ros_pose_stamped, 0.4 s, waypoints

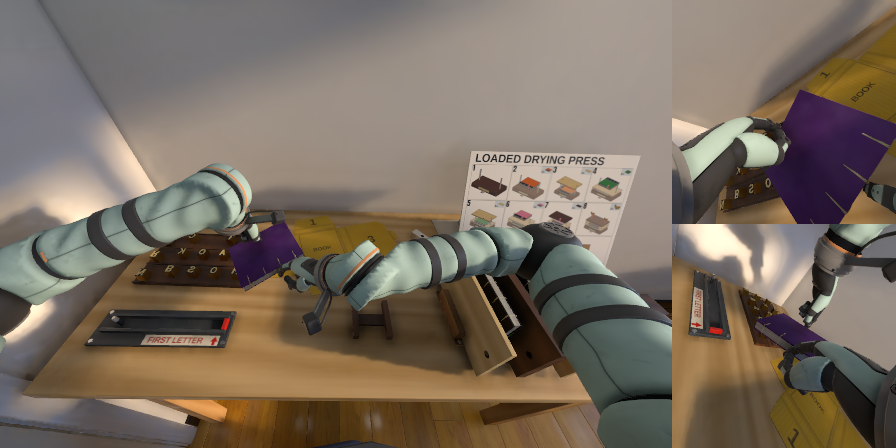R 430 17 908, 4 19 -98, 84 53 14, 0, tips 27 66 80, 24 92 102, 5 34 53. L 523 114 939, -16 -3 -99, -97 -20 17, 0, tips 28 -65 80, 24 -92 102, 5 -34 54. Base. Head -8 32. Camera 183 -11 1317, 72 -12 -68, -14 -99 3
right_pose: {position: {x: 0.4295, y: 0.0173, z: 0.9077}, orientation: {x: -0.475, y: -0.875, z: -0.094, w: 0.027}}
right_gripper: {position: 0.0000}
right_thumb: {thumb_x: 0.0273, thumb_y: 0.0660, thumb_z: 0.0796}
right_index: {index_x: 0.0241, index_y: 0.0924, index_z: 0.1015}
right_middle: {middle_x: 0.0048, middle_y: 0.0341, middle_z: 0.0533}
left_pose: {position: {x: 0.5229, y: 0.1140, z: 0.9387}, orientation: {x: 0.773, y: -0.629, z: -0.054, w: 0.065}}
left_gripper: {position: 0.0000}
left_thumb: {thumb_x: 0.0276, thumb_y: -0.0653, thumb_z: 0.0795}
left_index: {index_x: 0.0238, index_y: -0.0924, index_z: 0.1018}
left_middle: {middle_x: 0.0045, middle_y: -0.0339, middle_z: 0.0538}
base: {forward: 0.0000, left: 0.0000, turn_left: 0.000}
head: {pan: -0.140, tilt: 0.559}

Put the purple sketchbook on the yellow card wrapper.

right_pose: {position: {x: 0.4322, y: 0.0169, z: 0.9092}, orientation: {x: -0.478, y: -0.873, z: -0.095, w: 0.025}}
right_thumb: {thumb_x: 0.0281, thumb_y: 0.0653, thumb_z: 0.0799}
right_index: {index_x: 0.0253, index_y: 0.1108, index_z: 0.0909}
right_middle: {middle_x: 0.0048, middle_y: 0.0341, middle_z: 0.0532}
left_pose: {position: {x: 0.5193, y: 0.1102, z: 0.9384}, orientation: {x: 0.768, y: -0.635, z: -0.056, w: 0.067}}
left_thumb: {thumb_x: 0.0276, thumb_y: -0.0652, thumb_z: 0.0795}
left_index: {index_x: 0.0244, index_y: -0.0746, index_z: 0.1058}
left_middle: {middle_x: 0.0045, middle_y: -0.0340, middle_z: 0.0537}
base: {forward: 0.0027, left: 0.0015, turn_left: 0.012}
head: {pan: -0.138, tilt: 0.558}
